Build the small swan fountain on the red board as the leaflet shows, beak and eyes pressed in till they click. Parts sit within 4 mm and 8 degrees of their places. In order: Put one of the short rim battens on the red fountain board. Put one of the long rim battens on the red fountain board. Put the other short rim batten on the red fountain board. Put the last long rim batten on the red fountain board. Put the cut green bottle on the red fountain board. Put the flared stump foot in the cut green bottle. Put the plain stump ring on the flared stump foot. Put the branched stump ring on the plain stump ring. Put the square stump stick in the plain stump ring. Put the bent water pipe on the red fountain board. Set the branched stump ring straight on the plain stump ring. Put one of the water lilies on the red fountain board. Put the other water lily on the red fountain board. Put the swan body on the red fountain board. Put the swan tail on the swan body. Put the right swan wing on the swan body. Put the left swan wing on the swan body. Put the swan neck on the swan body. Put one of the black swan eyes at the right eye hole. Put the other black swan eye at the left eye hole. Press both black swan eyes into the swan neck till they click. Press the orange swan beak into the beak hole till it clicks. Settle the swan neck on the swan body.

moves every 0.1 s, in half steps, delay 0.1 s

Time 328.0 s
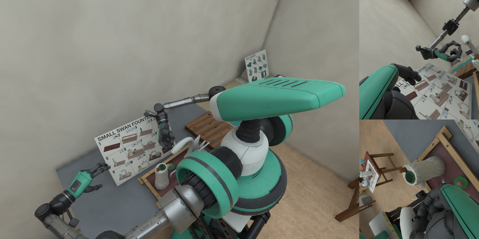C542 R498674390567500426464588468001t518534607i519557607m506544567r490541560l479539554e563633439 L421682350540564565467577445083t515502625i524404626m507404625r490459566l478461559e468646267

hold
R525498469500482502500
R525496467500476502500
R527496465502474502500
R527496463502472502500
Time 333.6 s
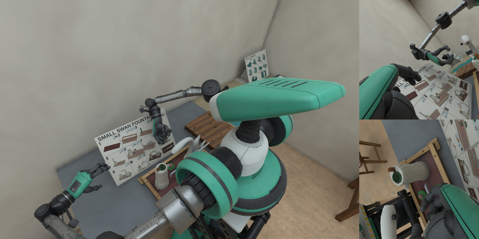C542 R493675402579521443456585470013t517527607i517567608m506543574r490540566l478539559e553617430 L421682349540564566467577445083t515502625i524404626m507404625r490459566l478461559e468646267

R562516512513482528500e529530531
R556516514513482528500e529530525
R552514517515484528500
R551512521515486530500
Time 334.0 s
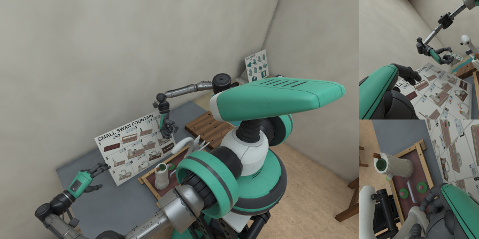C542 R500678413574545450439576477013t517527607i517567608m506543574r490540566l478539559e568616442 L421682350540564565467577445083t515502625i524404626m507404625r490459566l478461559e468646267

R549514525515486530500
R547514529515488530500
R543514531515490530500
R541512533515490530500
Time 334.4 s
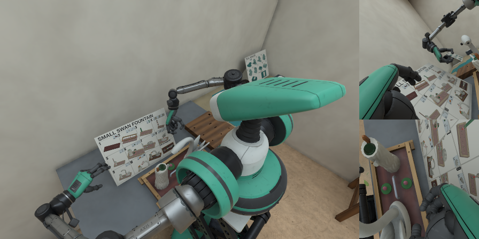C542 R507682423563567460423562482013t517527607i517567608m506543574r490540566l478539559e584613449 L421682349540564566467577445083t515502625i524404626m507404625r490459566l478461559e468646267

R541512535515490530500e530510509
R539512531515492526500
R533510527513494522500
R520506515508496514500
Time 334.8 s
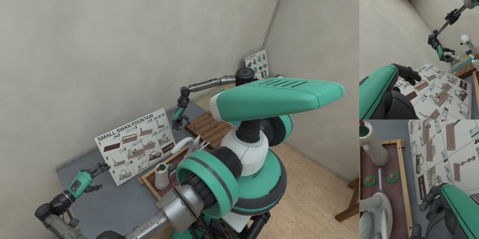C542 R514685433548583472412545484013t517527607i517567608m506543574r490540566l478539559e600612453 L422682350540564565467577445083t515502625i524404626m507404625r490459566l478461559e468646267

R512504502
hold
R504502494
hold
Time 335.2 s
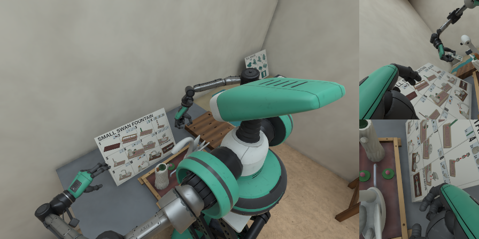C542 R516686436543587476410540484013t517527607i517567608m506543574r490540566l478539559e605613453 L422682349540564565467577445083t515502625i524404626m507404625r490459566l478461559e468646267

hold
hold
R504502496
hold
hold
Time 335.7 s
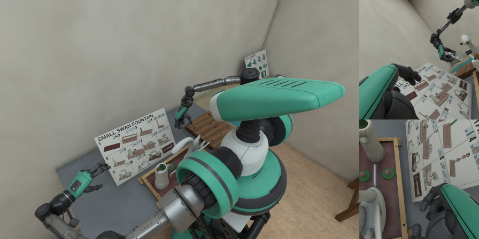C542 R516686436543587476410540484013t517527607i517567608m506543574r490540566l478539559e605613453 L422682350540564565467577445083t515502625i524404626m507404625r490459566l478461559e468646267

hold
B499499500
B493496500
B482491500
R512498496500500500500 B471485500
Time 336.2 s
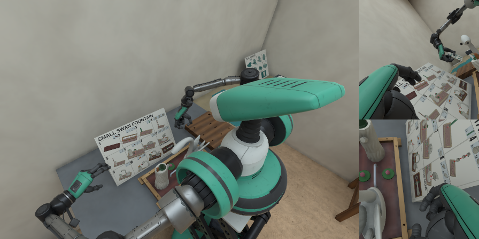C542 R516686436544587475410541484013t517527607i517567608m506543574r490540566l478539559e606613453 L422683349541564565467577445083t515502625i524404626m507404625r490459566l478461559e469646267

B461480500
R506500506 B453476500
R488506516 L494504514 B448474501
R475516525498502498500 L479514529 B448472501
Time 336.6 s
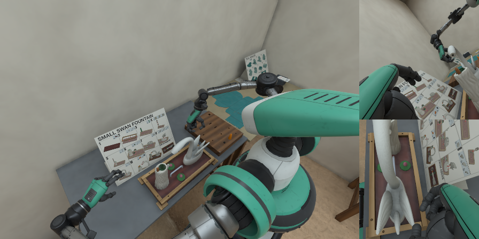C542 R538684427543587476410540484013t517527607i517567608m506543574r490540566l478539559e619614447 L443680339539563567466578447083t515502625i524404626m507404625r490459566l478461559e485649266

L477512527 B448472500
L490502510498500500500 B450474500
L504492494 B454477500
R508492492 B460480500
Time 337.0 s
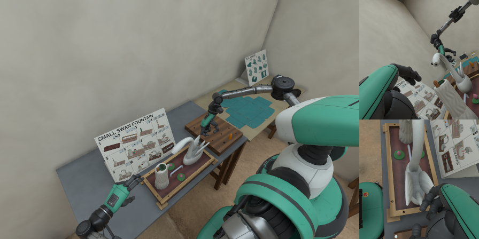C542 R557687423544586475410541484013t517527607i517567608m506543574r490540566l478539559e640615439 L464683336540564566468577445083t515502625i524404626m507404625r490459566l478461559e508651261

L496502500 B470485500
R490506508500500500500 B482491500
hold
hold
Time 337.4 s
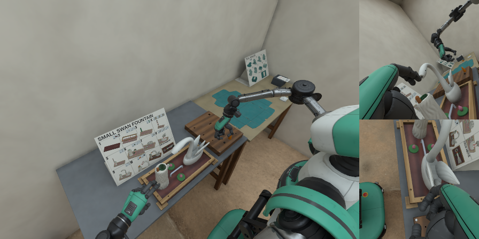C542 R574686417543587476410540485013t517527607i517567608m506543574r490540566l478539559e655615434 L479681330539564566467577445083t515502625i524404626m507404625r490459566l478461559e522651257

hold
hold
hold
hold
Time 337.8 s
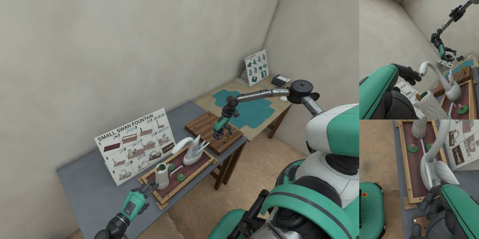C542 R572686417543587476410540485013t517527607i517567608m506543574r490540566l478539559e655615434 L478682330540564566467577445083t515502625i524404626m507404625r490459566l478461559e522651257

hold
hold
hold
hold
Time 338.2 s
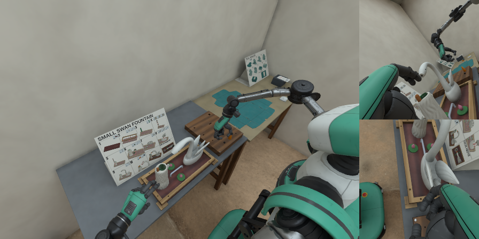C542 R572686417543587476410540485013t517527607i517567608m506543574r490540566l478539559e655615434 L478682331539564566467577445083t515502625i524404626m507404625r490459566l478461559e522651257

R510514514504498510500t500501500
R519530532511496520500t500503499i500497499m500500499r500500499l501501499
R527542545513494526500t500501500i500498500m500500501r500500501l501500500
R529548551515492530500t500502499i500498499m499500500r500500499
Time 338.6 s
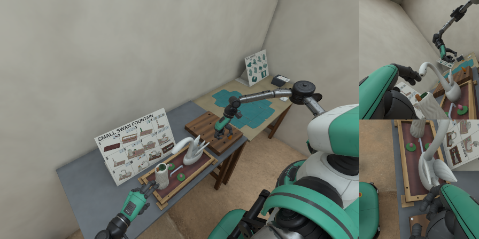C542 R574689420537591480407534485012t517528607i517567607m506543574r490540566l479539559e660617435 L478682330540564566467577445083t515502625i524404626m507404625r490459566l478461559e522651257

R529552555517492534500t500499500i500500501m500500501r500500501l500500501
R531554555517492534500
R531554553517492532500e562528490
R527556549515494530500e548526491
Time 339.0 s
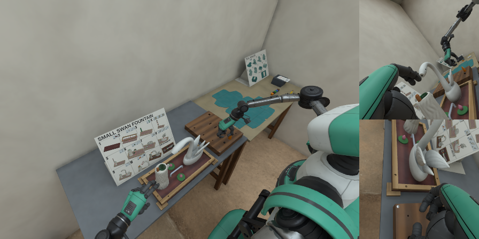C542 R580701433515599492403514482011t517528606i518566608m506543574r490540566l479539559e675624434 L478682330539564566467577445083t515502625i524404626m507404625r490459566l478461559e522651257

R517560534509496520500e526528493
R508560514504498508500e504528498
R500534504502500504500e496510500
hold
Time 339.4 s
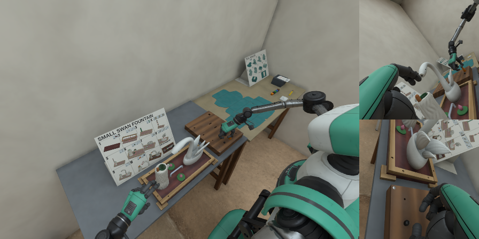C542 R583714441501600500402501479012t517528606i518566608m506543574r490540566l479539560e680629433 L478682330539564566467577445083t515502625i524404626m507404625r490459566l478461559e522651257

hold
R502500498
R502504500
R502518498
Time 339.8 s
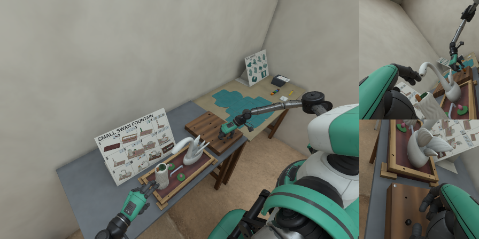C542 R583715441500600500402500479012t517528606i518566608m506543574r490540566l479539560e680630433 L478682330539564566467577445083t515502625i524404626m507404625r490459566l478461559e522651257

R502530498
R502536498
R502534500
R502522500
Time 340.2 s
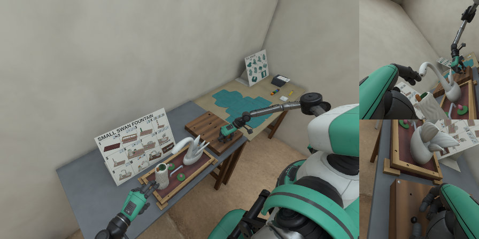C542 R584721440500600500402500479012t517528606i518566608m506543574r490540566l479539560e679632433 L478682330539564566467577445083t515502625i524404626m507404625r490459566l478461559e522651257

hold
R500500500
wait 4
R500498502i500501500
hold
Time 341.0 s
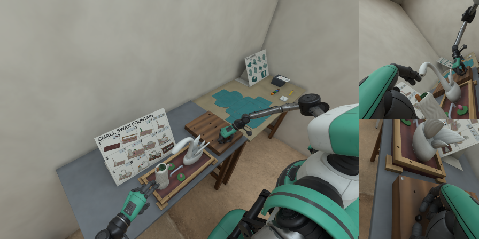C542 R584724440500600500402500479011t517528606i518565608m506543574r490540566l479539560e678633433 L478682330539564566467577445083t515502625i524404626m507404625r490459566l478461559e522651257

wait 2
Rt500505500i500495500
hold
Ri500495500
Ri501495500
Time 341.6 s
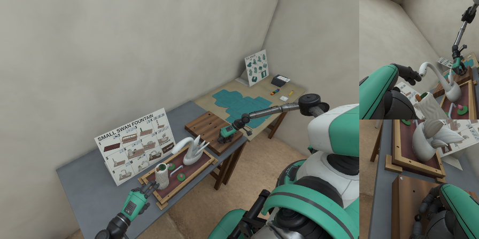C542 R584724441500600500402500479007t517531606i518563608m506543574r490540566l479539560e678633433 L478682330539564566467577445083t515502625i524404626m507404625r490459566l478461559e522651257

Rt500501500i501495500
Rt500501500i501495500
R500500500t500503500i500495500
Rt500504500i500500499
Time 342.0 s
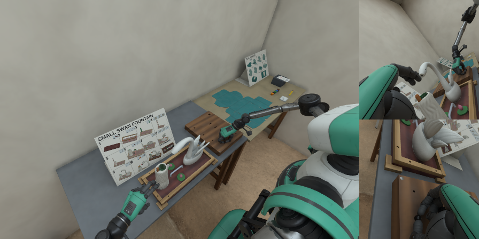C542 R584724441500600500402500479002t517533606i519558608m506543574r490540566l479539560e678633433 L478682330539564566467577445083t515502625i524404626m507404625r490459566l478461559e522651257

Rt500501499i500498498m500500499r500500499
Rt501502498i501496497m500500497r500500497l500500497
R500500500t501500499i501496499
R500496500m500500497r500500497
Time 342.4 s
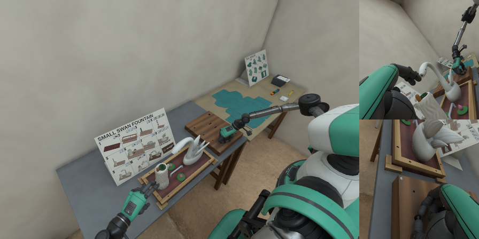C542 R584724441500600500402500479001t517534606i518557608m507543573r490540565l479539559e678633433 L478682330539564566467577445083t515502625i524404626m507404625r490459566l478461559e522651257

R500482498m500500497r500500497l501501498
R498460496502500500500m500500497r500501498
R490448484508496502500t499501499i500498499r500501498l500501498
R477448465518490504500t499503499i500497499e500468502
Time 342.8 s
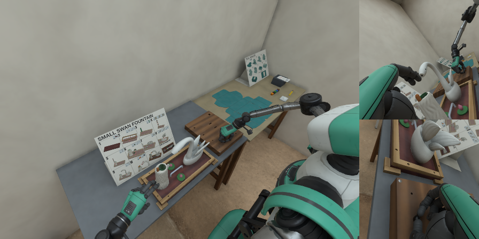C542 R583720440500600501402500479001t518534606i519556608m507544569r490540562l479540556e679632433 L478682330540564566467577445083t515502625i524404626m507404625r490459566l478461559e522651257

R467456451526486505500e484466504
R460464441530484505500
R458470437530484505500
R458470439532484507500
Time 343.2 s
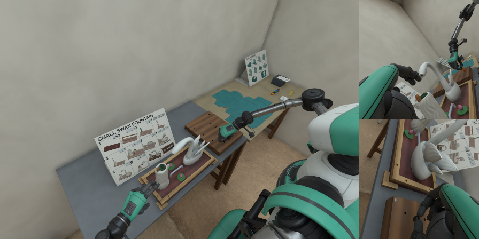C542 R577710431496598518405502470000t517534606i519555608m507543568r490541561l478540555e677625434 L478682330539564566467577445083t515502625i524404626m507404625r490459566l478461559e522651257

R458470441532482507500
R458472441532482507500
R458472441532484507500e448504503
R456472443532484507500e440502502
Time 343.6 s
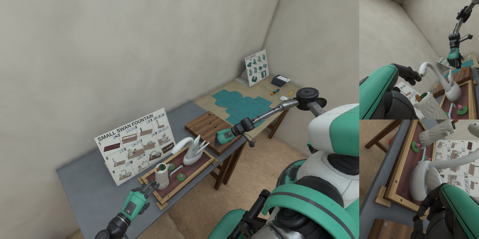C542 R567703419487591540409506459000t517534606i519555608m507543568r490541561l478540555e669626435 L478682330539564566467577445083t515502625i524404626m507404625r490459566l478461559e522651257

R457472445534482507500e434502498
R457472445534482507500e434502496
R455472447532484509500e430498492
R455474447532484507500
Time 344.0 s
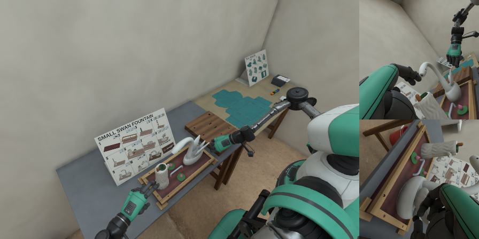C542 R557697407477577559414513450000t517534606i519555608m507543568r490541561l478540555e655626435 L478682330539564566467577445083t515502625i524404626m507404625r490459566l478461559e522651257

R453474449532482507500
R451474451532482507500
R451474453532484507500
R451474455532484507500
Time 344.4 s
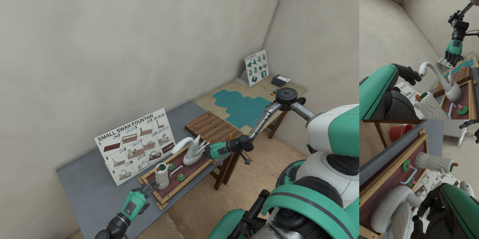C542 R546690397465560572420521443000t517534606i519555608m507543568r490541561l478540555e639625431 L478682330539564566467577445083t515502625i524404626m507404625r490459566l478461559e522651257

R449474455532482507500e431486464
R447474457532482507500e433484460
R447474459532482507500e441484462
R447476459532482507500t501504498i501497498e443486458
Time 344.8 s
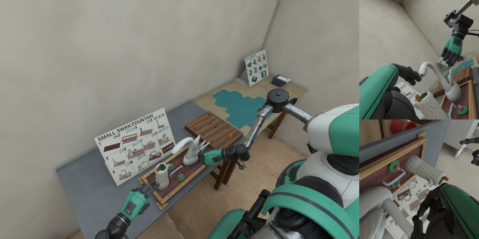C542 R534683387452539579426532440000t517534606i519555608m507543568r490541561l478540555e624623423 L478682330539564566467577445083t515502625i524404626m507404625r490459566l478461559e522651257

R447474459532484507500i501496498m500501499r500501499
R447472459532484507500m500501498l500500499
R445474461532482507500t501505498r499501498
R445476463532482507500m500500498l500501498
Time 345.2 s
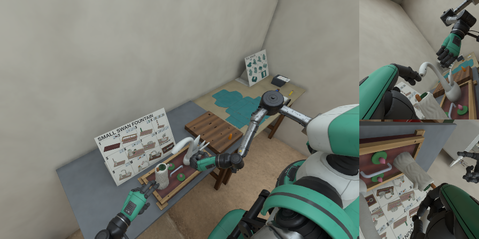C542 R521677378441516579432543441000t517534606i519555608m507544567r490542560l478540554e612620414 L478682330539564566467577445083t515502625i524404626m507404625r490459566l478461559e522651257

R448480483524486505500m500500498r500500498e479510477
R450488515512492504500e496518496
R465496529504496502500e504510506
R484498518
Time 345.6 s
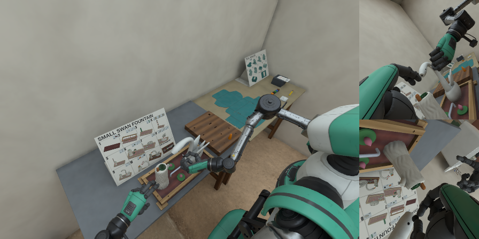C542 R509672375434500575435551443000t517535606i519555609m507544565r490542558l478541553e607621408 L478682330539564566467577445083t515502625i524404626m507404625r490459566l478461559e522651257

Rt500504498
Rt500503498i500497498m500500501r500500501
Rm500500502l501499501
Rt501503499l501499500
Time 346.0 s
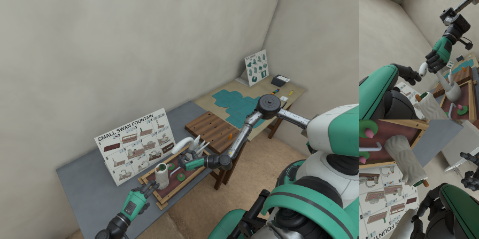C542 R507672377433499574436551443000t517535606i519555608m507544565r490542558l478541552e607621409 L478682330539564566467577445083t515502625i524404626m507404625r490459566l478461559e522651257

hold
Rl501499500
hold
hold
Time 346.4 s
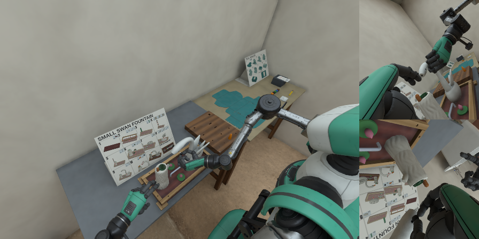C542 R507672377433499574436551443000t518534607i519555608m507544567r490542559l479540553e607621409 L478682330539564566467577445083t515502625i524404626m507404625r490459566l478461559e522651257

hold
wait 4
R498498500498500498500
R498496500498500496500
R496494502498500496500
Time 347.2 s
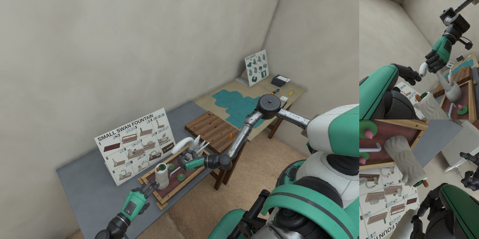C542 R507672377433501574436551442000t518534607i519555608m507544567r490542559l479540553e607621409 L478682330539564566467577445083t515502625i524404626m507404625r490459566l478461559e522651257

R496496504496500496500
R496498504
R498500504
R498500502
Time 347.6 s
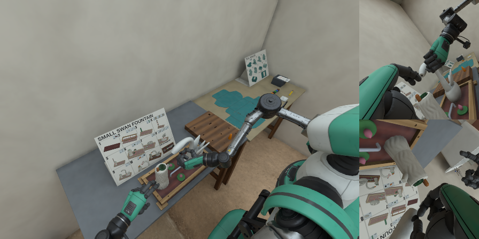C542 R506671378433503574437551441000t518534607i519555608m507544567r490542559l479540553e607620409 L478682330539564566467577445083t515502625i524404626m507404625r490459566l478461559e522651257

R496500504
R494500506
R494500506
hold
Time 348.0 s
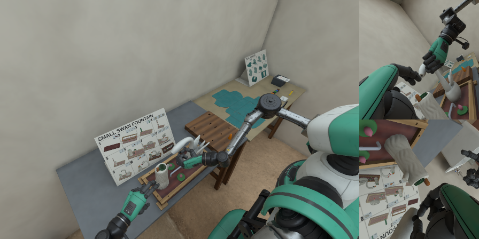C542 R505672379433504574437551441000t518534607i519555608m507544567r490542559l479540553e607621409 L478682330539564566467577445083t515502625i524404626m507404625r490459566l478461559e522651257

hold
hold
hold
R500498502498502498500
R498498502
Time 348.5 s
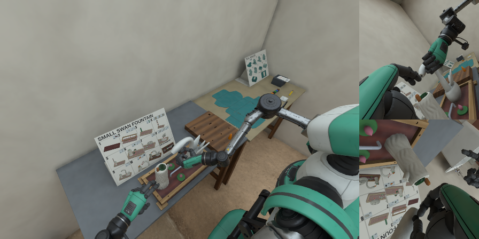C542 R505672379433504574437551441000t518534607i519555608m507544567r490542559l479540553e607621409 L478682330539564566467577445083t515502625i524404626m507404625r490459566l478461559e522651257

R498498502498502498500
R500500500498502498500
R500498500498502498500
R500498500498502498500
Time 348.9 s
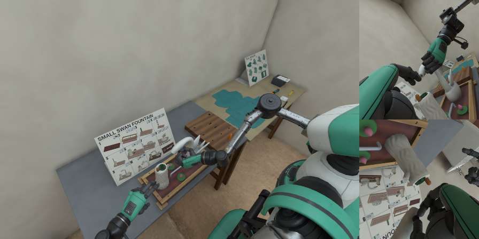C542 R505672380435506575437551441001t518534607i519555608m507544567r490542559l479540553e607620409 L478682330539564566467577445083t515502625i524404626m507404625r490459566l478461559e522651257

R498498502496500498500
R498500502496500498500
R500498502498502498500
R500498500498502498500
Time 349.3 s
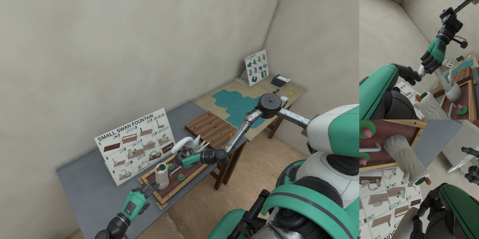C542 R504672380435509576438551441001t518534607i519555608m507544567r490542559l479540553e607620409 L478682330539564566467577445083t515502625i524404626m507404625r490459566l478461559e522651257

R498500500498502498500
R498500500498502498500
R500498502498502498500
R500498502
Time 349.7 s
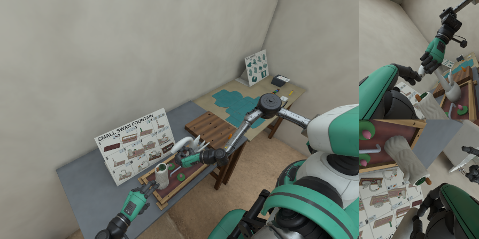C542 R504672380437511577437551441001t518534607i519555608m507544567r490542559l479540553e607620409 L478682330539564566467577445083t515502625i524404626m507404625r490459566l478461559e522651257

hold
R500500500
hold
hold
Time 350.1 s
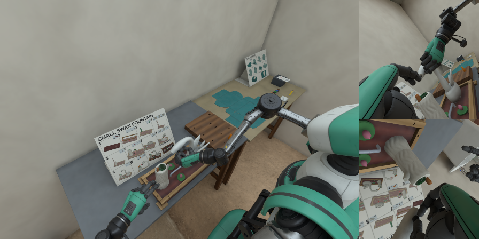C542 R504672380437512577437551441001t518534607i519555608m507544567r490542559l479540553e607620409 L478682330539564566467577445083t515502625i524404626m507404625r490459566l478461559e522651257

Lt500501500i499499500m499506499
Lt500504500i496495500m498527492
Lt500507499i493492498m499547470
Lt500508499i493492498m500544455
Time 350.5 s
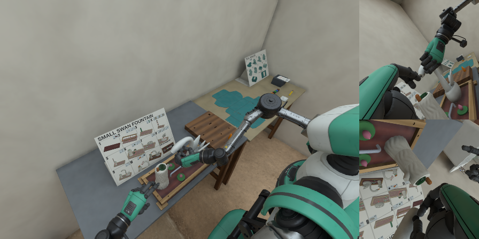C542 R504672380437512577437551441001t518534607i519555608m507544567r490542559l479540553e607620409 L478682330539564566467577445079t515505625i521401626m505421621r490459566l478461559e522651257

Lt500506499m502525459
hold
Lm500501492
Lm500500497
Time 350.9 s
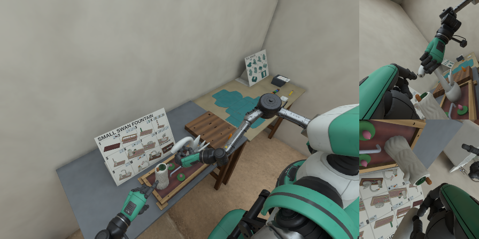C542 R504672380437512577437551441001t518534607i519555608m507544567r490542559l479540553e607620409 L478682330539564566467577445071t515512623i516394624m506457576r490459566l478461559e522651257

hold
Re496472490
Re489444476
Re487438468
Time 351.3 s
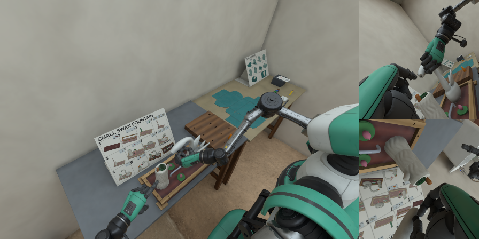C542 R504671380437512577437551441001t518534607i519555608m507544567r490542559l479540553e607618408 L478682330539564566467577445071t515512623i516394624m506456574r490459566l478461559e522651257

Re489446466
R500500502e491450466
R502502502498500498500e495472480
hold
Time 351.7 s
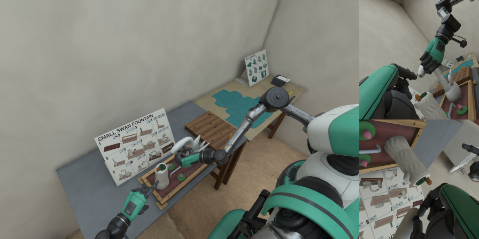C542 R504671380437511577437551441001t518534607i519555608m507544567r490542559l479540553e604606401 L478682330540564566467577445071t515512623i516394624m506456574r490459566l478461559e522651257

hold
R500500500t500502499i500498499e498508502 L506492514494492500500t500492501i499503501
Rt500501500i500499500e502514510 L513484528486484498500t500487501i499509501e515484458
R502498500t500499500i500501500 L519478536482476498500t500492501i499511501e519476445
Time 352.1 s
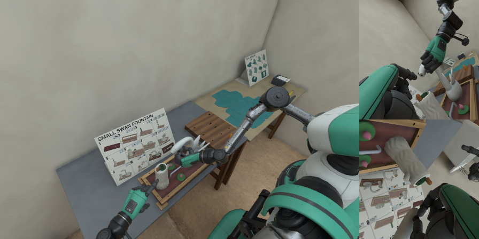C542 R504672380437512577438551441001t518534607i519555608m507544567r490542559l479540553e604605400 L479681332537566565470575441066t515508624i515396624m506456574r490459566l478461559e522650255

Rt500498500i500502500e502516512 L521474541478472499500t500494500i500506500e519462445
Rt500497500i499503500 L523470545478472497500t500497500i500505500e515450454
R504500498t500493501i499509500m500500502r500500502l500500502e502518512 L523472547478470497500t500492500i500506501r500500499e511446462
R517498480t500492501i499510500l500499502e504528518 L523474547478470499500t500498500i500503500r500501500e505444472
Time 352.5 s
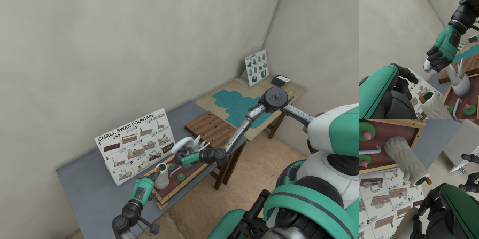C542 R504671380437512577438551441004t517532607i518558608m507544567r490542559l479539553e605607403 L483676341526576560485565425053t515499624i515406625m506456574r490459566l478461559e526642244

R531492461t500496500m500500502l499500504e507536520 L521472549476470499500i500501500e502444482
R543492455t500499499m500499505r500500502l500500503e509540522 L523472549476470499500e500452490
R553494463496500502500l500500503e513532522 L523472547478470499500e498468496
R562502502484502504500m500500504r500500502 L523474547478472497500e496492504
